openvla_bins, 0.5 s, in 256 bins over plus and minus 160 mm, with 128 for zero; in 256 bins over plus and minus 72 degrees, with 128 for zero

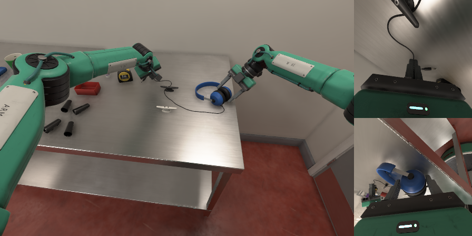R 218 -112 787, -58 59 56, 56 79 -25, 69. L -127 -214 900, 7 18 98, -86 50 -3, 0. Camera 1401, 0 -67 -75

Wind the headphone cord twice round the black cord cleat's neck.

128 128 128 128 128 128 138 177 109 144 150 140 196 0
